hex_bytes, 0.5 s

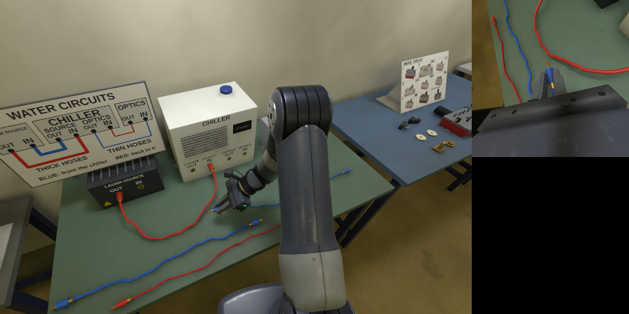R -61 694 418, -71 68 -19, -25 0 97, 14. Base. Camera 772, 0 72 69, 100 0 0

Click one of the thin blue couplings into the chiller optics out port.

767A166914BD830B18FFF800800800
